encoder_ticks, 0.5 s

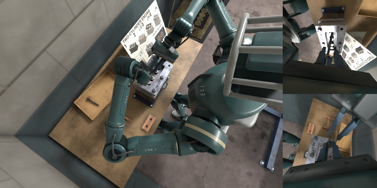R joints 109 35 -82 124 -80 57 -23, 349 42 329, 19 64 -74, 84 29 46, 16. L joints 89 40 -56 111 -64 98 152, 364 88 328, -12 -43 -90, 96 -28 0, 26. Torso joints 353. Base. Camera 230 339 898, 17 -27 -95, -86 -52 -1
3291,2442,1121,3454,1137,2698,1792,16,3056,2502,1414,3306,1317,3167,3781,26,353,0,0,2048

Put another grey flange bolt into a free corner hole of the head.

3308,2385,1140,3370,1196,2794,1566,0,3008,2557,1390,3191,1183,3214,3356,26,353,0,0,2048
